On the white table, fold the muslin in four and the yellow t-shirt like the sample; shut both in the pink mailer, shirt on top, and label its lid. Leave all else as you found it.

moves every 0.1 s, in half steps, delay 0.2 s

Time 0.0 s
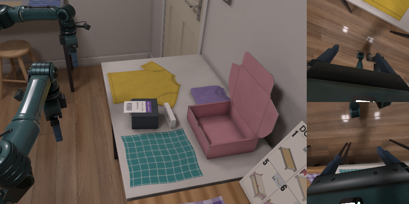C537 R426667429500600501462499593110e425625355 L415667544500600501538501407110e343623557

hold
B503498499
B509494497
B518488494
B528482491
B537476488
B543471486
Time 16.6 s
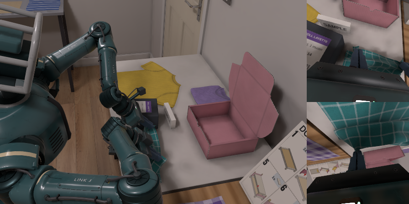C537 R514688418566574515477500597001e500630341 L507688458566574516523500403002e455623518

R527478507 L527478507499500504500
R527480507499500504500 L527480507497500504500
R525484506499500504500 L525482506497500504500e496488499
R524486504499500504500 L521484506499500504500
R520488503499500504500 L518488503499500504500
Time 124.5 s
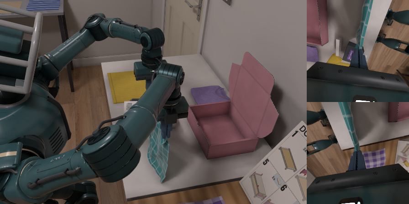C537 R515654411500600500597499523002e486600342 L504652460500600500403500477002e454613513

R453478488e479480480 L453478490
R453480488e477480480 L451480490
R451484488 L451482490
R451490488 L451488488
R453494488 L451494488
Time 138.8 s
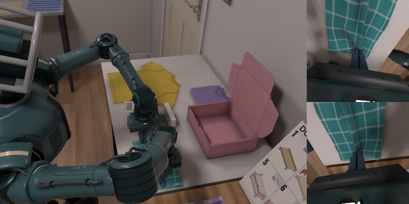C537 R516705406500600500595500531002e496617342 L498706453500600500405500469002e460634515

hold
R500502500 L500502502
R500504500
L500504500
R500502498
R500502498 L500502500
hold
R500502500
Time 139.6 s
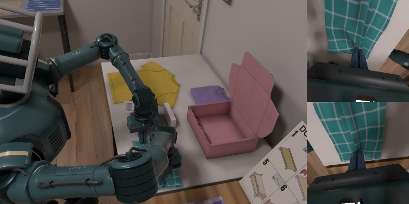C537 R515706406500600500595500531002e496617342 L498706453500600500405500469002e460634515

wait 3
R500502500500500500510 L500500500502500500510
R498502498500500500507 L498500500502500500506
R494500497500500500510 L496500499500500500503
R492498497 L496502499
R494500499500500500508 L496502499500500500507
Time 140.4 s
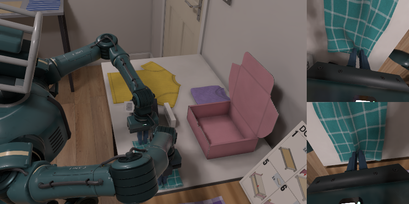C537 R515706406500600500595500531008e496618342 L498706453500600501405501469007e460634515

R494500499 L496504497
R494500499500500500506 L496504497500500500504
R494502497 L494504499
R494502497500500500505 L496504499500500500503
R494502497 L494502499
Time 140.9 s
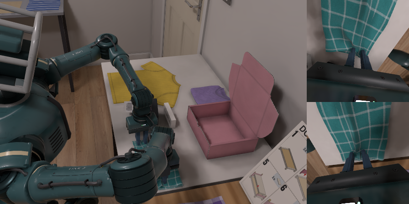C537 R514706405500600500595500531025e496617341 L497707453501600501405501469018e460634515

R494504499500500500506 L494504499500500502504
R492504499 L494502497
R492504497500500500506 L496502497500500500504
R492502497 L494504499
R494504497 L496504499
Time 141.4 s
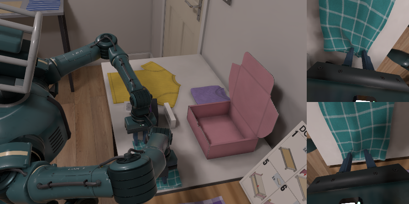C537 R512706405500600500595500531036e496617340 L496707452501600501405501469025e460634515

hold
hold
R498484498 L500484500499500504500
R496468499500498502500 L500468500499500504503
R496464499500492500500 L502462500498496502500
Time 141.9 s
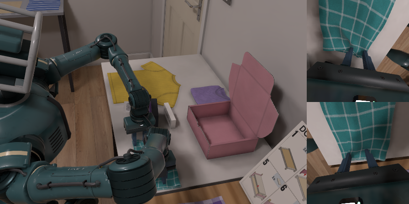C537 R511706404500600500595500531042e495616340 L495706452501600501405501469029e460634515

R496474499500486498500 L504470501498490502500
R496480499501480496500 L508476503500482502500
R494482499499478494500 L512476502502478500500
R494482499499474494500 L514478502500474500500
R492482499499472494500 L518478503500472500503
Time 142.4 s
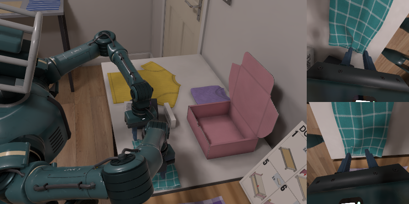C537 R510699404502600500592499540042e493614337 L496699453499600500408499462032e459631516

R490484498499470492500 L520480503500470500500
R488484496499468492500 L524482504502470500503
R490486496499468492500 L526484504502468500500e504486488
R490490498499468492500e489488492 L528486505500466500500e504486488
R488492498499466492500 L528488505500466500500
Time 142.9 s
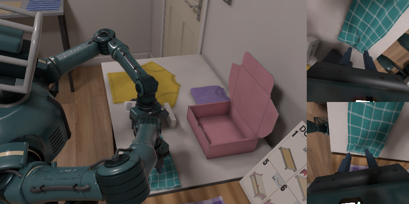C537 R507694403509600501577493563042e491611335 L501693453499600500421499439035e459629514

R488492498499464492500 L526490504500468500503
R490494496497466491500 L524492504500466500500
R492494499496466489500 L522494504500464500500
R492494501494468487500 L518496501500466500500
R491496503494470485500 L516498499502468500500
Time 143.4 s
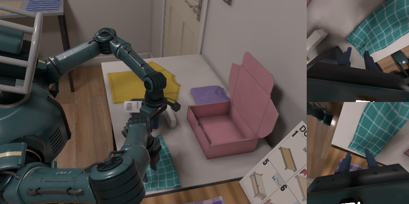C537 R504692403518598504550488585042e489609332 L509690455499600500447499415038e461626511

R491496505494470485500 L517498497502468500500
R491498507494470487500 L517498497500468500500e506492487
R491498507494472487500 L515498496500470500500
R493498507494474487500e496486512 L513498496500472500500
R493498507496476489500e496486512 L513498496500474500500
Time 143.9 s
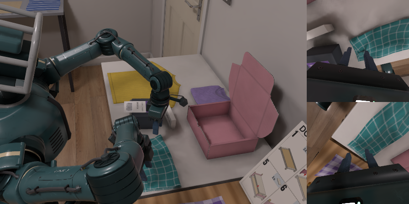C537 R502691404528596505525488596042e488607333 L513689454499600500472500404038e462626508

R492498509496478489500 L511500494500476500500
R495498507496480489500 L509500493500478500500
R495500507497482491500 L507500495500480500500
R495500507497484493500 L507500497500482500500
R495500505497486493500 L507500497500486500500
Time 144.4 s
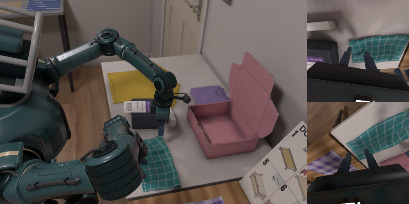C537 R500690406537592508503491600042e488604336 L516689453499600500495500400038e464625505

L504500499500492500500
L500500498
hold
R502500500500500500500
L500500500500500500503
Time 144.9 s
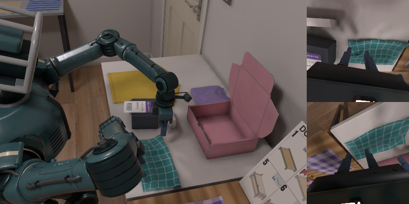C537 R499690407541591510493493599042e488604337 L517689452499600500506500400038e465625504

R506500499499498504500 L492500501500500498500
R514498500499498506500 L484500501501498494500
R520498501497498508500 L480500501504496490500
R522500502496498510500 L478500500504496490500
R524500502496498512500 L474500500502496490500
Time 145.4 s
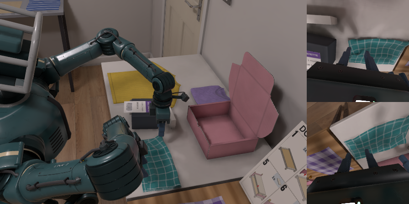C537 R502690407537592509491494599042e488605336 L514689452503600501507500400041e463624506

R524500502496498513500 L472500499502496488500
R528500505496496513500 L470500497502496488500e484480511
R530500505496496513500 L470502495502496486500
R532500505495496515500 L468502495502496486500
R531500507495496517500 L468504495504494487500
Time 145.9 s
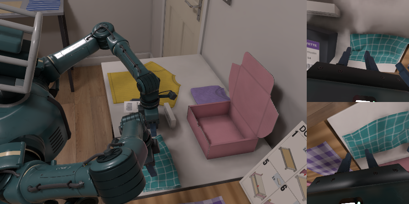C537 R509690408526596507489496599042e490608335 L507689451514599503511501401041e458619511

R531500509495496517500 L469502491503494484500
R533500512495496515500 L470504487503494484500
R534502518495494515500 L471506481503494484500
R534506524495492515500e517516543 L472510471503494484500
R533510534495492515500 L476512463501494484500
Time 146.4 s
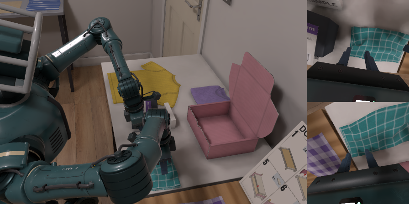C537 R517690410512599503486498599042e493612338 L499690449527596506516502401041e456617512

R528510539495492515497 L481514458501494484500
R519512542495492515497 L489516458501492484500
R510514538496492513500 L494516461502494486500
R502514535498494510500 L500516465502496490500e522496455
R497516530499498506500 L503516468e519502461
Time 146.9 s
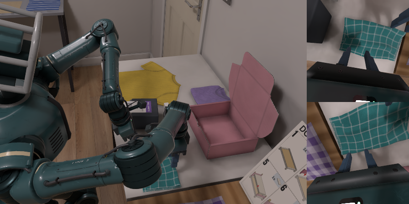C537 R524693420495600499478500597039e499620354 L494694438542590510523500403041e462615501

R493518529499500504500 L505518470501500496500
R493520529 L507518473
R493520527500500502500 L506518475
R494518525 L504516476500500498500
R494518521500500502500 L504514478
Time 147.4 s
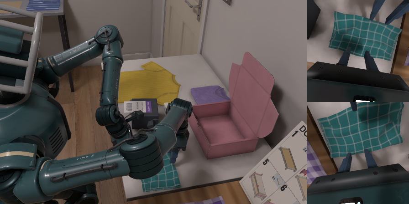C537 R523697427491600498477500597039e500623361 L496698431545589511523500403041e466616493

R495514517 L505512483
R496508512 L504508490
hold
hold
hold
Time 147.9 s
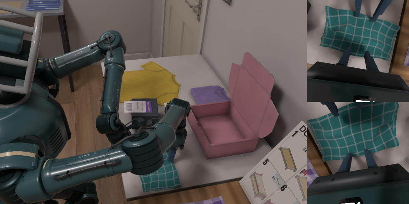C537 R522701432490599498477500597039e500626367 L496701427545588511523500403041e469619487

R500506498 L498504498
R500510498 L499508496
R500514500 L501512496
R500514500 L501512496
R500514500 L499510496
R498510498 L499510496
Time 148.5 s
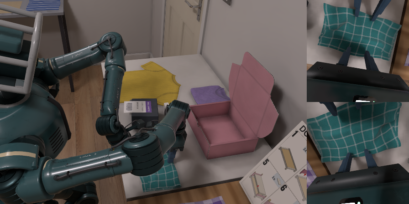C537 R522703432490599498477500597039e500627367 L496703426545588511523500403041e470620486

R498506498 L498506498498500498500
R500502500
L500500500500500500500
hold
hold
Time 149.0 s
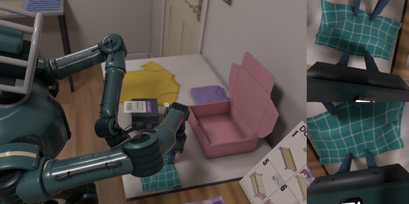C537 R522705432490599498477500597039e501628366 L496704425546588510523499403041e470621485

hold
R500504500 L502502500
R500506500 L502504500
R498508500 L502506500
R498506500 L504504501
R500508500 L504504501
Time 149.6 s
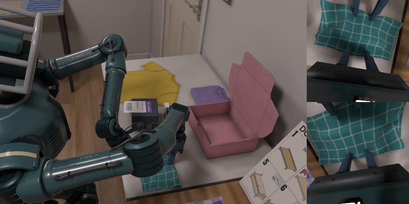C537 R522706432490599498477500597039e501629367 L496705425546588511523500403041e471621485

R500508498 L504504501
L502506500
L502506502
L502506502
hold
hold
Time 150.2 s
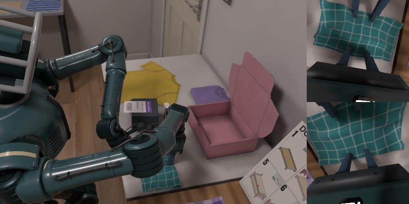C537 R522706432490600499477499597039e501629366 L497706425546588511523500403041e471622485

R500508498498500502497 L502506500500500500496
hold
hold
R500508498498500500497
hold
R500506498
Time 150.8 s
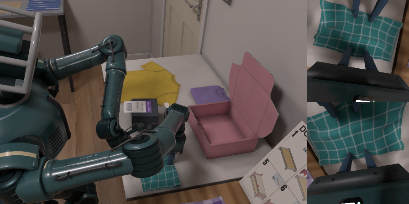C537 R522706432490599498477499597034e501629367 L497706425546588511523500403038e471622485

R500506498498500502497 L500506500500500502495
R500508498
hold
hold
R500508498498500500496 L500506500498500500495
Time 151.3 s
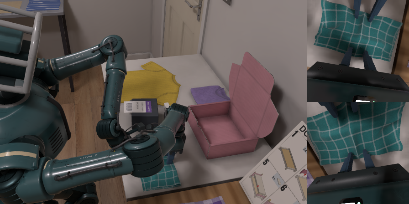C537 R522706432490599498477500597031e501629367 L497706425546588511523500403033e471622485

hold
hold
hold
R500506498500500500495 L502508502500500502495
hold
R501508496 L500506500
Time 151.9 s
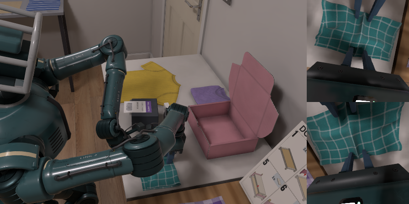C537 R522706432490600498477500597023e501629367 L497706425547588511523500403024e471622485

R500508498498500502500
R500508498498500502495 L500506500500500500496
hold
L500508500500500502497
hold
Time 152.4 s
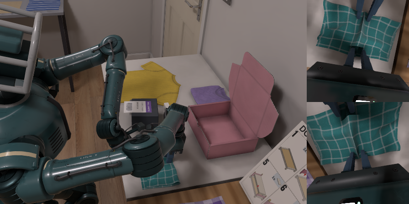C537 R522706432490600498477500597018e501629367 L497706426546588511523500403019e471622485

R500506498498500500495 L500506500500500502497
hold
R498508498500500502500
hold
R500508498500500502496 L500508500500500500496
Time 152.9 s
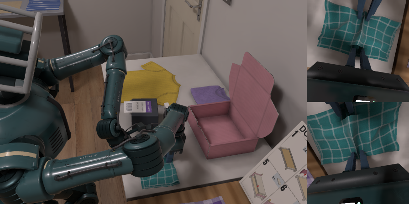C537 R522706432491600498477500597014e501629367 L497706426546588511523500403014e471622485

hold
R500508500498500500497 L500506500500500502497
hold
R498508500500500500497 L500508500500500502497
hold
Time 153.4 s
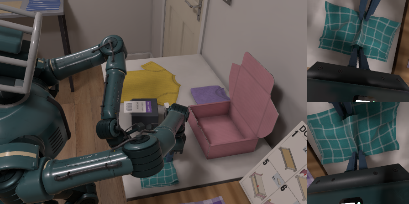C537 R522706432490600498477500597007e501629367 L497706425546588511523500403007e471622485

R500506498500500502505 L500508502500500500505
L500506502
R500508500500500502495 L500506502500500502495
hold
L500508500
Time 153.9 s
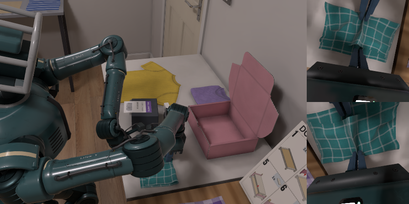C537 R522706432490599498477500597003e501629367 L497706425547588511523500403004e471622485

hold
hold
hold
hold
L500506500
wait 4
R500500500 L500500500
R500492500 L498492500
R500484500 L498484500
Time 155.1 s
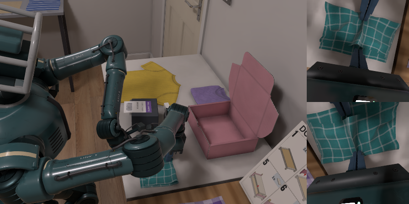C537 R522706432490599498477500597002e501629367 L497706425546588511523500403002e471622485

R500476500 L498476500
R500472500 L500472500
R500470500 L500470500
R500466500 L500468502
R500464500 L500466500
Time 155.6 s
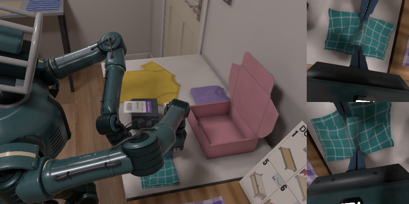C537 R522700432490599498477500597002e500626366 L497699425546588511523500403002e469619487

R502464500 L500466500e489476506
R502462500 L500464500500500502500e489476506
R502462502 L500462500e488478508
R500462502 L502462502
R502464502 L502464502
